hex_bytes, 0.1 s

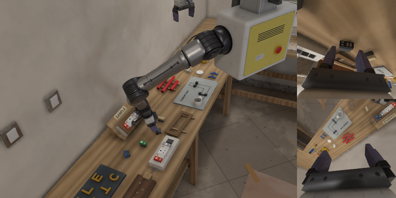R 148 578 1504, 0 100 0, -87 0 -50, 94. L -69 1148 1230, 30 95 3, -11 0 99, 56. Base. Camera 1208, -6 60 79, 100 9 0

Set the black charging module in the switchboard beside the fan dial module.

8008008008008008000008377F688E8037E17FF68B800800800
